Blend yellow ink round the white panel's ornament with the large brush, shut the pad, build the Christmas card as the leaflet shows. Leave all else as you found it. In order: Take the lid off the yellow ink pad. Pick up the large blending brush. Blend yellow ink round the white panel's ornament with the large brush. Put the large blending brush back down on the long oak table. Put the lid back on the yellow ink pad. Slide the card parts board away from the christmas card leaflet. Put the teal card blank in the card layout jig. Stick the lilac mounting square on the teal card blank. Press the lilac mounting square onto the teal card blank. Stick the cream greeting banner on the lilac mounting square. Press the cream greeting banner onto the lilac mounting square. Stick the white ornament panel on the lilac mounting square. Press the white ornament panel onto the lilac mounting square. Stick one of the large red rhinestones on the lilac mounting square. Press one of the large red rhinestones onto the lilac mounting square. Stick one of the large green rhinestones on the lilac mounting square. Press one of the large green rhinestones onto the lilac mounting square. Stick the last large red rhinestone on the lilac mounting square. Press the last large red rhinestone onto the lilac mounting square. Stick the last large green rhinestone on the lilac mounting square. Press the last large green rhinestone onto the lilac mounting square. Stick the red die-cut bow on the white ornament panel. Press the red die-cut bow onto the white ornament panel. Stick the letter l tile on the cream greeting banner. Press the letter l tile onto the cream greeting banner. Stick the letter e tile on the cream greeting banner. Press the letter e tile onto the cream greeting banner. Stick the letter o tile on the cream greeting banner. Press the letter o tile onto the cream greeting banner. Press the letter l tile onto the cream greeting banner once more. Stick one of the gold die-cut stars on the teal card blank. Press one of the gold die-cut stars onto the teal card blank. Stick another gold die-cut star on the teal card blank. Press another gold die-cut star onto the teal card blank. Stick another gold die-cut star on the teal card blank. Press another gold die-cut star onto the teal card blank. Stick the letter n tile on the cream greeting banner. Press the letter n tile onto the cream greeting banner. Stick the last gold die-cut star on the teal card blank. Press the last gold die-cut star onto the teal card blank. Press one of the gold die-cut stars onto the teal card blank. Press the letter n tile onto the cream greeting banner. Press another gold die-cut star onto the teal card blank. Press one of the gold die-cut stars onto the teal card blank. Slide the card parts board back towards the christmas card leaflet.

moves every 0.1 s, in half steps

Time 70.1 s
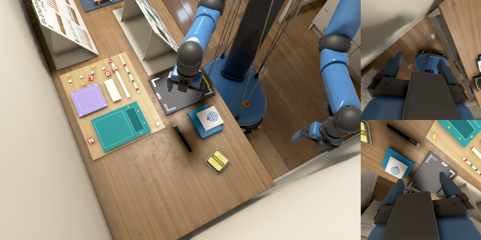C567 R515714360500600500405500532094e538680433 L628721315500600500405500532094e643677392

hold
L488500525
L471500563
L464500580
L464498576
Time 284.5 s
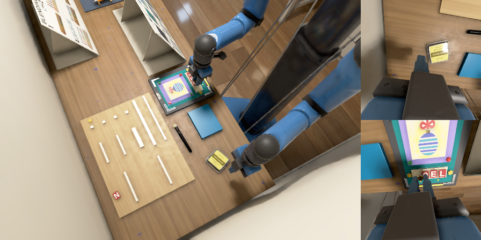C567 R532742393500600498448502586015e587703449 L562739295481598492458500591000e633704348

R508500578502510501500
R506500559502508501500
R502500539502506501500
R501500521
hold
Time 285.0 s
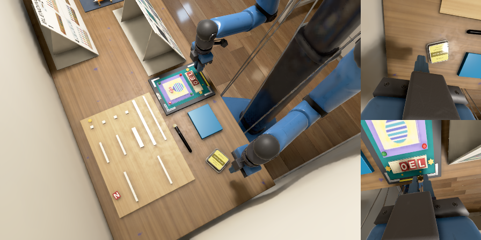C567 R533742407500600499454501589015e598700452 L562739295481598492458500591000e633704348

hold
hold
hold
R503528499
R504552497
R503544499
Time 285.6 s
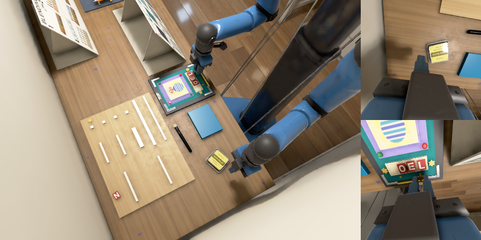C567 R534748407500600499454501589015e599699453 L562739295481598492458500591000e633704348

R502524501
R500512500
R500506500500500500510
R500502500500500500506
hold
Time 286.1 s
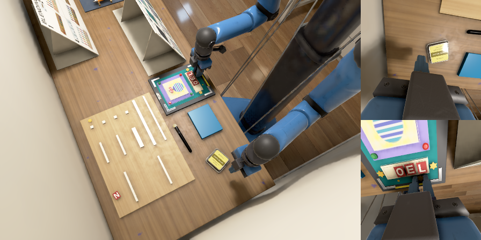C567 R534752407500600499454501589015e599699453 L562739295481598492458500591000e633704348

hold
hold
hold
R500500500
R496492498
R495482497503500499485
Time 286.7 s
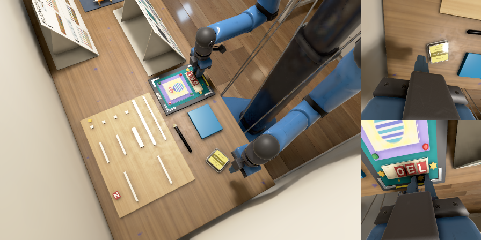C567 R533751406500600499454500589014e599699453 L562739295481598492458500591000e633704348

R495486497
hold
hold
hold
R500508500
R500516500
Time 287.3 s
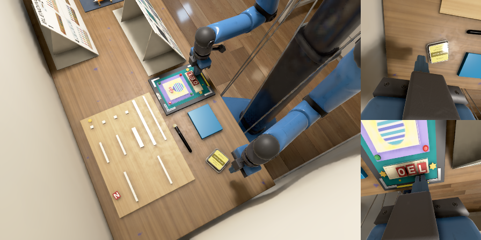C567 R533750406500600500454500589002e598700452 L562739295481598492458500591000e633704348

R500512500
R502506501
hold
hold
R498480499500500500500 L458490490499496502535
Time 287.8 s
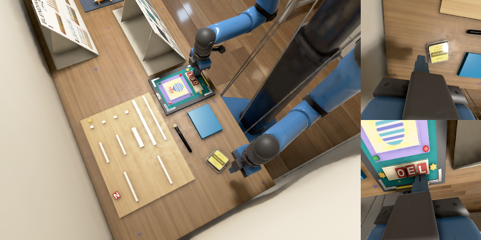C567 R533750406500600500454500589002e598700452 L561739295481598491458500591000e633704348

R491452495498500504500 L417478483498494504500
R465436485495500511500 L401474479497494505500
R441436475492500516500 L401474479497494505500
R430438471490500520500 L403474480497492505500
R428438470489500521500 L403474480497492505500
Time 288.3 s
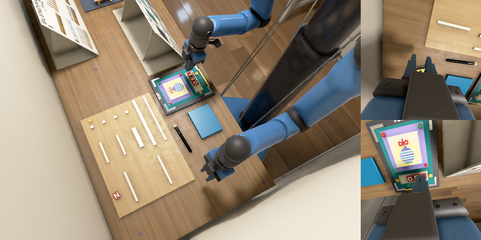C567 R520734400486599493454500589002e592702447 L534732289477597487452500588033e614705334

R428438470488500523500 L404474481496494507500
R426440469488500523500 L404472481496494507500
R426440469488500523500 L404474481497494505500
R428440470488500523500 L403474480497494505500
R437446475490500520500 L404474481497494505500
